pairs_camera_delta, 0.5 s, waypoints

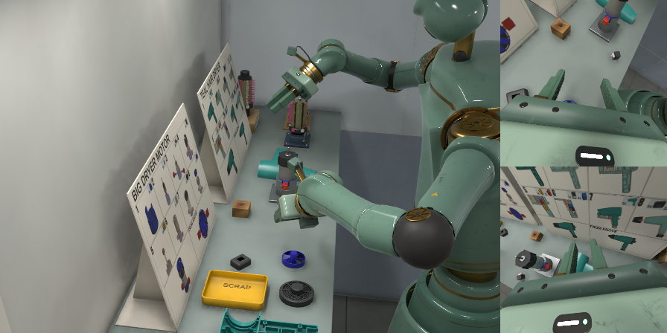R 63 -165 1787, -76 65 3, -35 -44 83, 24. L 99 109 1464, -19 28 94, 97 -9 22, 68. Base. Camera 851, 3 -89 -46

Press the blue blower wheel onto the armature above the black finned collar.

R: position x=+0 y=+0 z=+0 rotation rx=+0.0 ry=+0.1 rz=+0.0 | L: position x=+4 y=+67 z=-44 rotation rx=-1.7 ry=-6.9 rz=-3.9 grip=-1 | base forward=+0 left=+0 turn_left=+0.0
